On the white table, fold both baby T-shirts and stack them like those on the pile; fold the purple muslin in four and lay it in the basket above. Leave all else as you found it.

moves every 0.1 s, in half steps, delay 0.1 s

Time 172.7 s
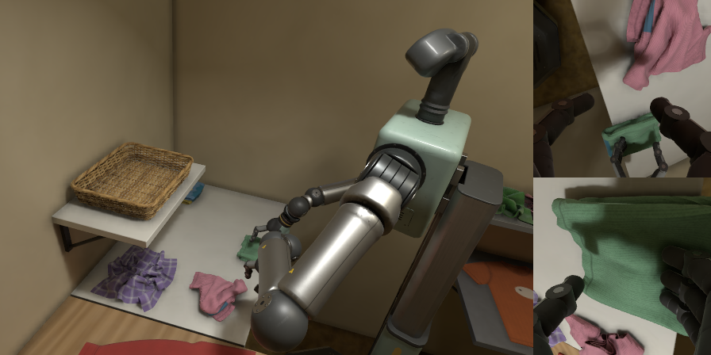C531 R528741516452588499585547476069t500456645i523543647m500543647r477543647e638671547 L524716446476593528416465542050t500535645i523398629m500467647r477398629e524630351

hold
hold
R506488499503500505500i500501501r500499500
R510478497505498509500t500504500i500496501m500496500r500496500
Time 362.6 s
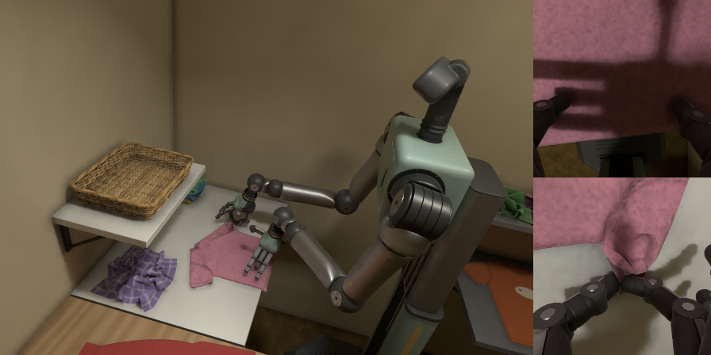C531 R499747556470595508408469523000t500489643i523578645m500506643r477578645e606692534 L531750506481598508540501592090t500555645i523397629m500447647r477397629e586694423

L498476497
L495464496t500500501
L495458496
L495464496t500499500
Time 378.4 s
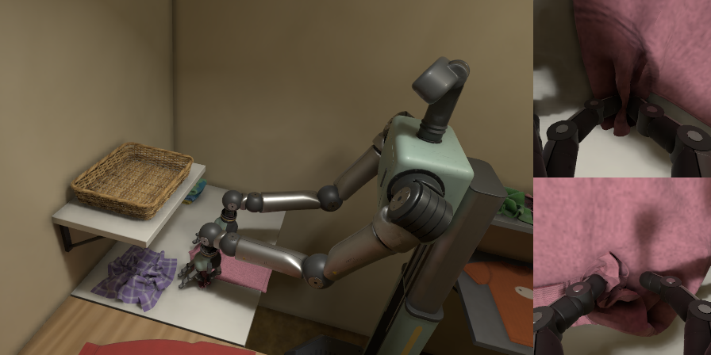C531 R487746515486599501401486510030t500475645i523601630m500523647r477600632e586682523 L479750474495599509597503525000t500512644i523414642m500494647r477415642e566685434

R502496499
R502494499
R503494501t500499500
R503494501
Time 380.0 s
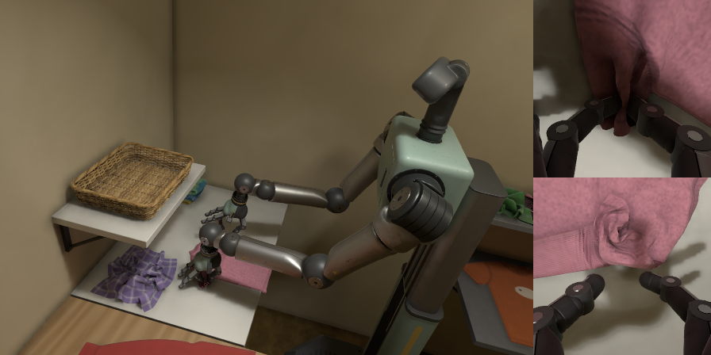C531 R494731526481598504404481518031t500475645i523602629m500523647r477602629e595687529 L479750474495599509597503525000t500512644i523414642m500494647r477415642e566685434

R524478542499510503500
R515486526
R507494508
hold
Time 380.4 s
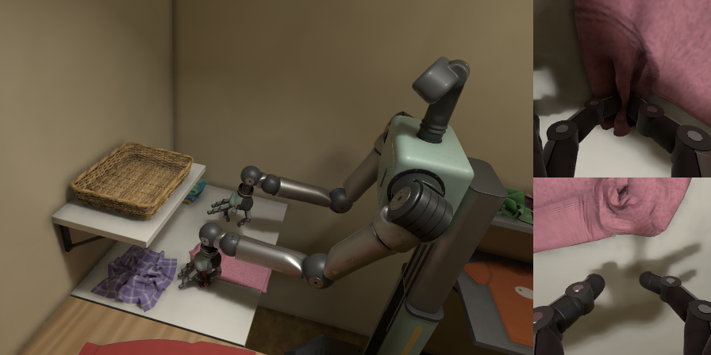C531 R498727533480598505405479524031t500475645i523602629m500523647r477602629e599689531 L479750474495599509597503525000t500512644i523414642m500494647r477415642e566685434

hold
R510496506501500502500 L503484505500500504500
R520496511502500503500 L504468511501500506500
R527496515502500503500 L505458513501500506500
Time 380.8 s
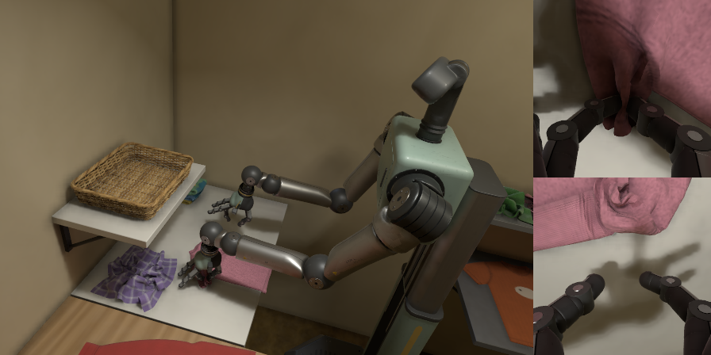C531 R499727534479598505405479523031t500475645i523602629m500523647r477602629e600690532 L479748475493599509597504525000t500512644i523414642m500494647r477415642e566685434

R527494515502500503500 L504456514501500506500
R526494513502500503500 L504458514501500506500
R523496512 L504462514501500506500
R523496512501500502500 L505468520501500506500
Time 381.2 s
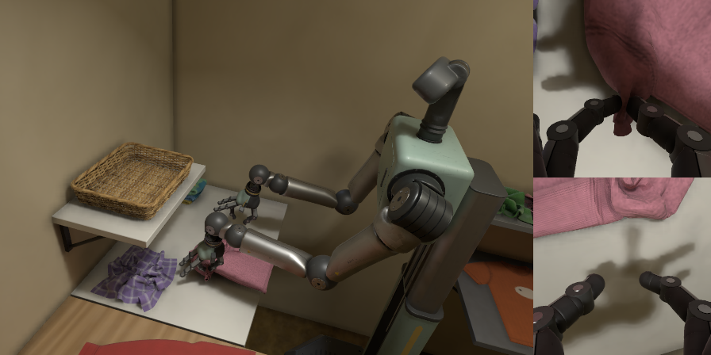C531 R504726537477597506406476523031t500475645i523602629m500523647r477602629e606692533 L480739478489599510596509525000t500512644i523414642m500494647r477415642e568686434

R522496510 L507476524
R524496509501500502500 L506478527502500503500
R521496509500500504500 L506478527503500505500
R521496509 L508478526501500506500
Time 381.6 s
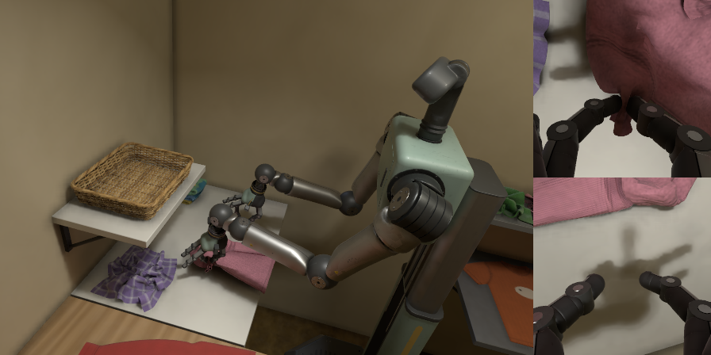C531 R509726540475597507406474523031t500475645i523602629m500523647r477602629e611693534 L481734483485598511596511526000t500512644i523414642m500494647r477415642e569686435

R523496508501500502500 L508478526500500504500
R521494509501500502500 L506480527500500504500
R521496509501500502500 L507480528502500503500
R521498509501500502500 L507490528502500503500
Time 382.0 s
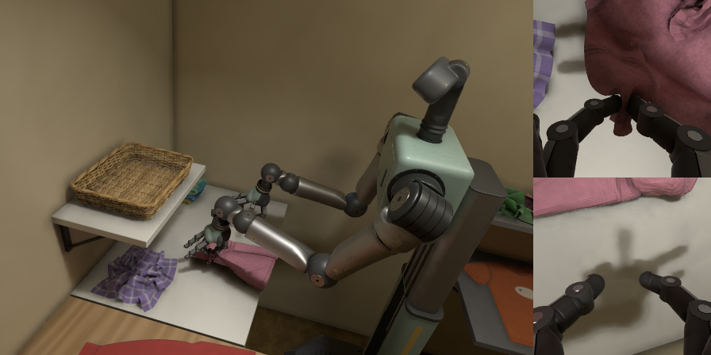C531 R513725542473596507407472523031t500475645i523602629m500523647r477602629e616695534 L482730490482598512596515525000t500512644i523414642m500494647r477415642e569686436

R523498508501500502500 L508498530502500503500
R522498506 L509504532
R521498504501500502500 L508504530501500502500
R521500504500500504500 L508504530499500503500
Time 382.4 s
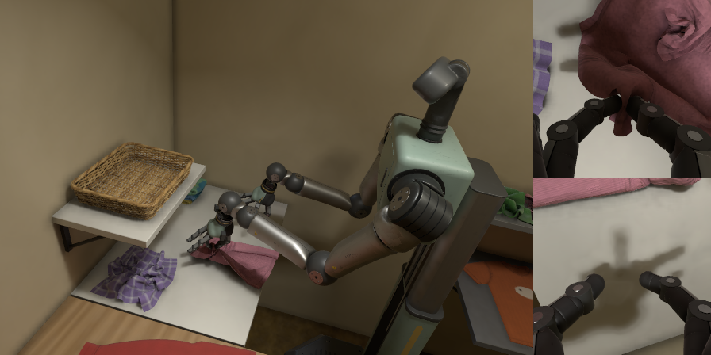C531 R518725543472596508407471523031t500475645i523602629m500523647r477602629e620695534 L483730496480597513595516526000t500512644i523414642m500494647r477415642e569685437

R520498507 L509504532500500504500
R522498506501500502500 L509504532
R521498504 L508506530
R518500503501500502500 L506512527501500502500
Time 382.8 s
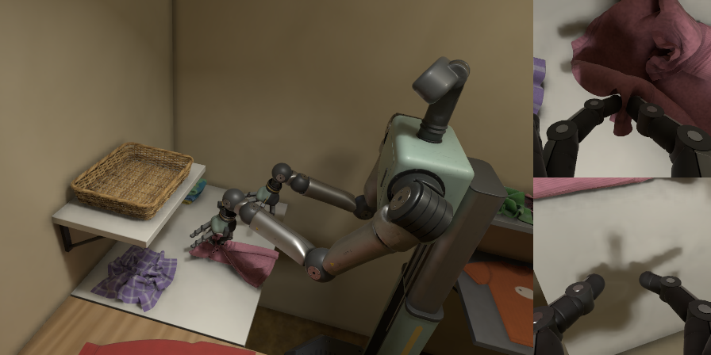C531 R522725545470595508408469522031t500475645i523602629m500523647r477602629e626696534 L485731503478597513595518526000t500512644i523414642m500494647r477415642e568684439

R515498503 L507522524
R514498501502500503500 L506528522
R514498501 L507526519
R515498503500500504500 L508526521
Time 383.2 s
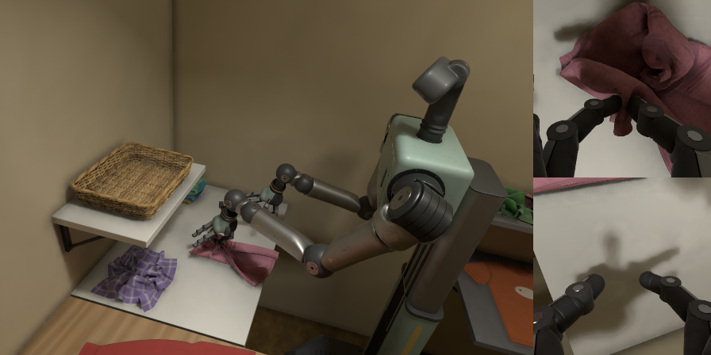C531 R525725546468594509408467522031t500475645i523602629m500523647r477602629e630696534 L486737509478597513595519526000t500512644i523414642m500494647r477415642e567683442

R513498502 L507524519e489490509
R509500499 L504514511e489492502
L501504502
Lr500499499
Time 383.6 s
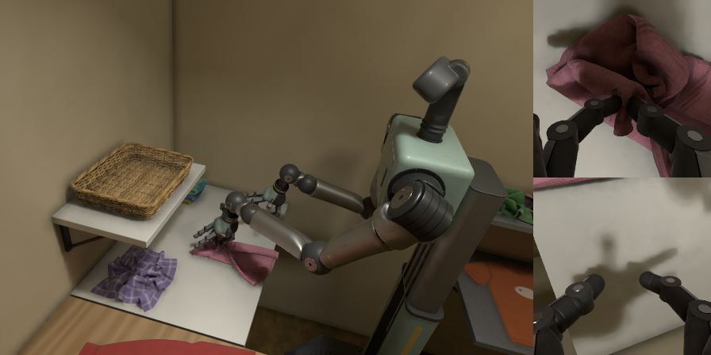C531 R527725546467594509409466522031t500475645i523602629m500523647r477602629e633696533 L486741513477597513595519526000t500512644i523414642m500494647r477415642e565681443

hold
Lr500500499
Lr500502501
L502498496r500504502
L501498490r500505503
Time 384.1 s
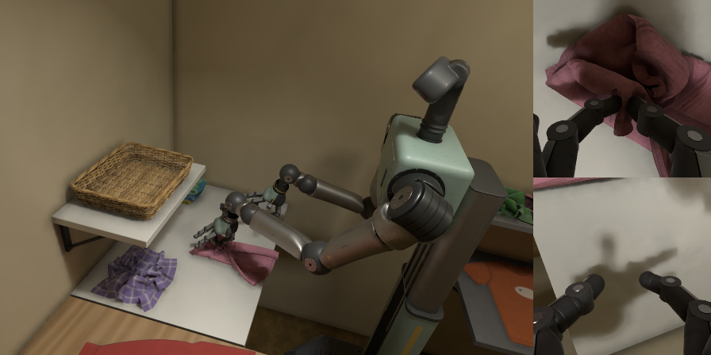C531 R527725546467594509409466522031t500475645i523602629m500523647r477602629e633696533 L486741512477597513595519526000t500512644i523414642m500494647r477415642e566682443

L500500484r500504502
L500500479
L500498479
L500498479r500501500
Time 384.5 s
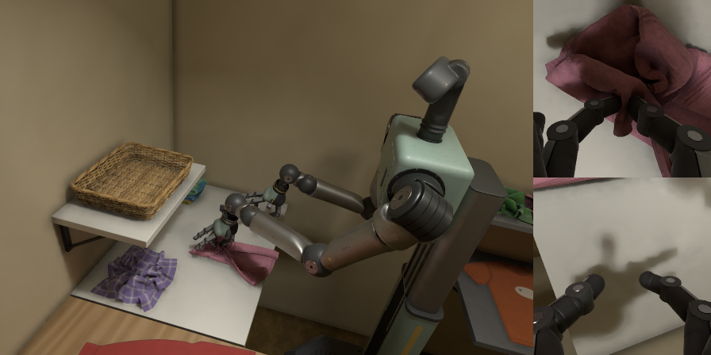C531 R527725546467594509409466522031t500475645i523602629m500523647r477602629e633696533 L486741510477597513595519526000t500512644i523414642m500494647r477420644e566683442

L501500481r500501500
L500504484501500497500r500502500
L502508487499500494500
L503510489498500492500
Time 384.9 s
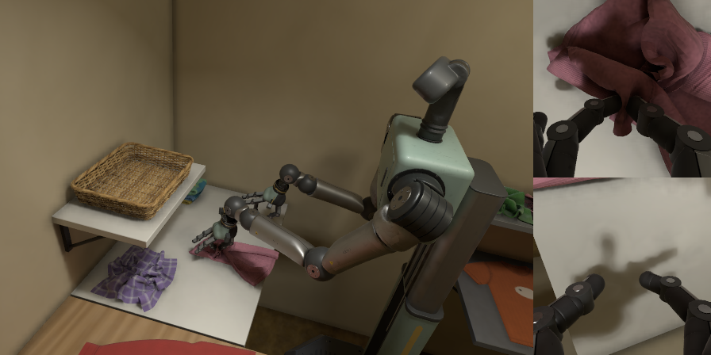C531 R527725546467594509409466522031t500475645i523602629m500523647r477602629e633696533 L486742506478597513595518526000t500512644i523414642m500494647r477422645e567684440

L501510490498502492500
L501510490498500492500
L503508489499500494500
L502504492500500496500
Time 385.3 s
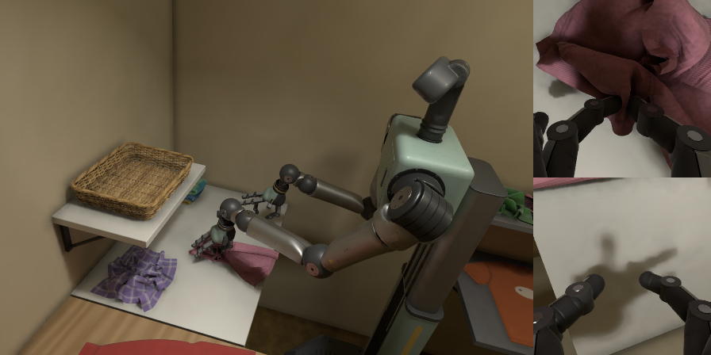C531 R527725546467594509409466522031t500475645i523602629m500523647r477602629e633696533 L486745504484598511596513525000t500512644i523414642m500494647r477423645e566683442

hold
hold
hold
hold
L501482495
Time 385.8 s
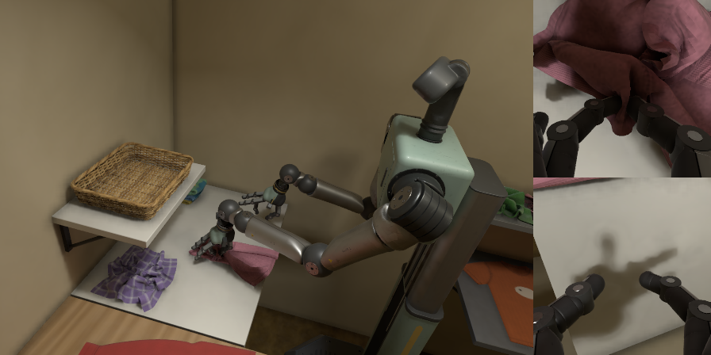C531 R527725546467594509409466522031t500475645i523602629m500523647r477602629e633696533 L486745503486598511596511525000t500512644i523414642m500494647r477423645e566682442

L501468490
L503464489
L503464489
L501462490
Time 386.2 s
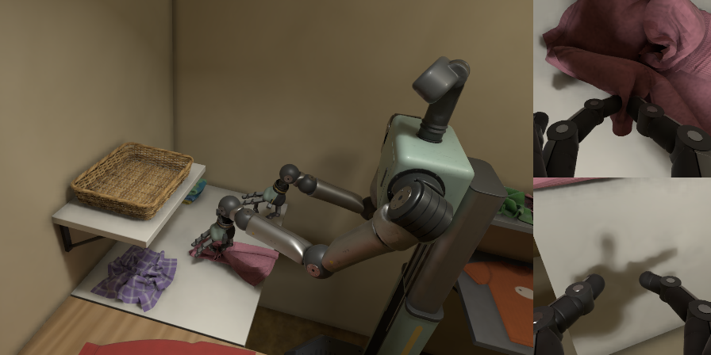C531 R527725546467594509409466522031t500475645i523602629m500523647r477602629e633696533 L486739502486598511596511525000t500512644i523414642m500494647r477423645e567683441

L500464488
L500468484
L498474480
L499478478
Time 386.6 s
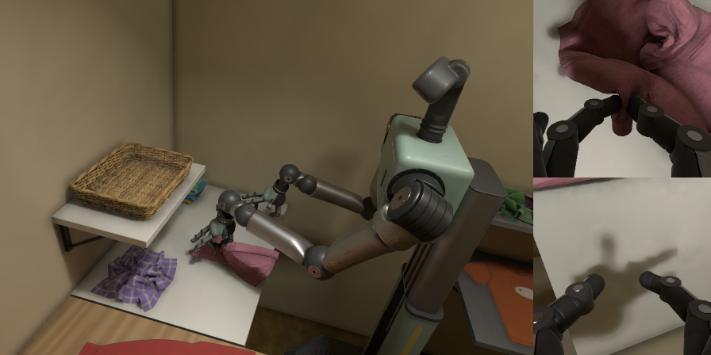C531 R527725546467594509409466522031t500475645i523602629m500523647r477602629e633696533 L486732499486598511596511525000t500512644i523414642m500494647r477423645e567684441

L499478478
L499478478
L497478479
L496490472
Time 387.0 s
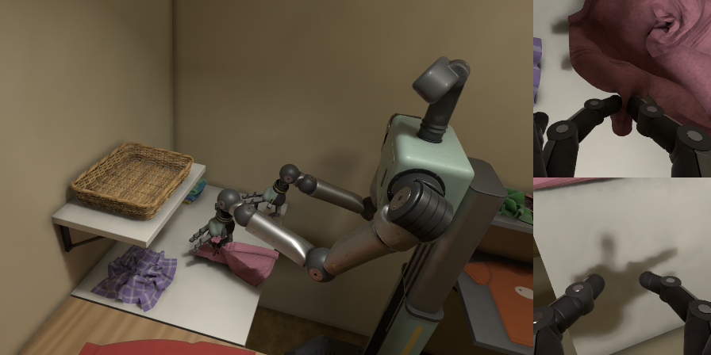C531 R527725546467594509409466522031t500475645i523602629m500523647r477602629e633696533 L485728495486598511596511525000t500512644i523414642m500494647r477423645e568684439

L496504465
L498510464
L497508467
L497506479
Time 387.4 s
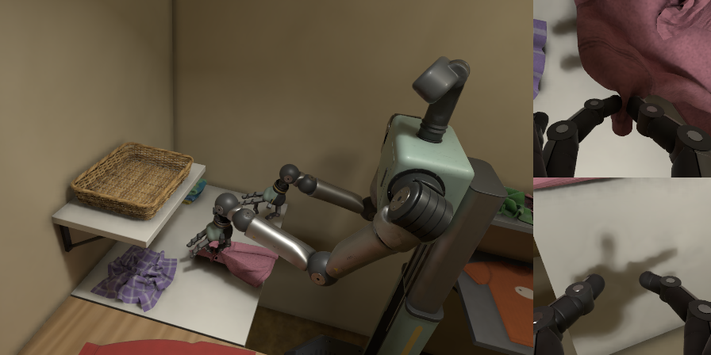C531 R527725546467594509409466522031t500475645i523602629m500523647r477602629e633696533 L484729488486598511596510525000t500512644i523414642m500494647r477423645e569686437

hold
hold
hold
L503496510
L504492523
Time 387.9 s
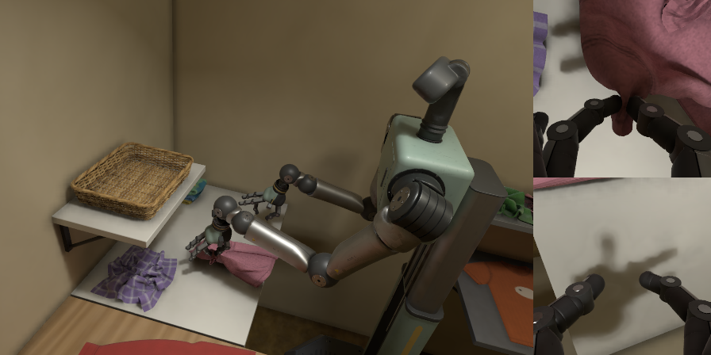C531 R527725546467594509409466522031t500475645i523602629m500523647r477602629e633696533 L484729486486598511596510525000t500512644i523414642m500494647r477423645e569686436

L504492528
L504492528
L504492528
L504494528
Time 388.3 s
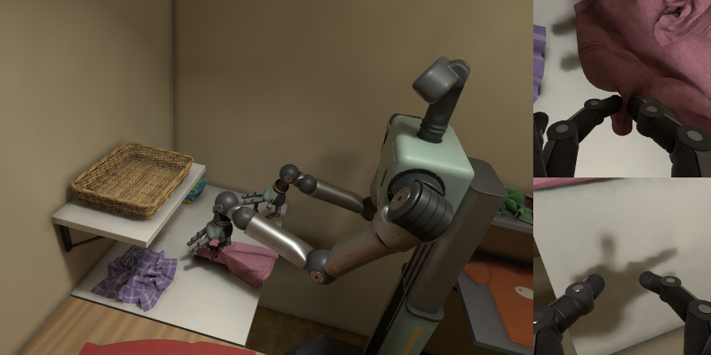C531 R527725546467594509409466522031t500475645i523602629m500523647r477602629e633696533 L484728492486598511596511525000t500512644i523414642m500494647r477423645e568685438

L505502525
L504508523
L505512520
L505512520
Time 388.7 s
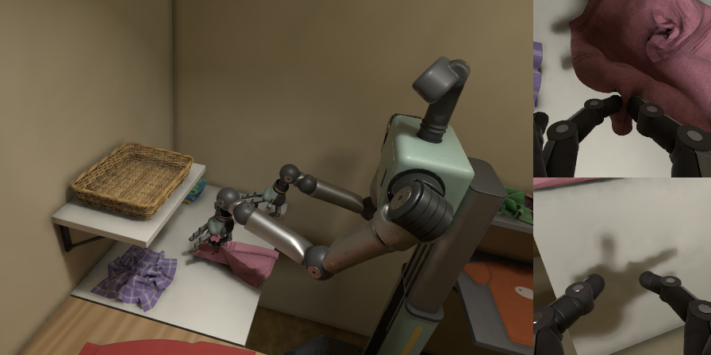C531 R527725546467594509409466522031t500475645i523602629m500523647r477602629e633696533 L485729498486598511596510525000t500512644i523414642m500494647r477423645e567683441

L505512520501500502500
L505512520
L503516517
L503518512
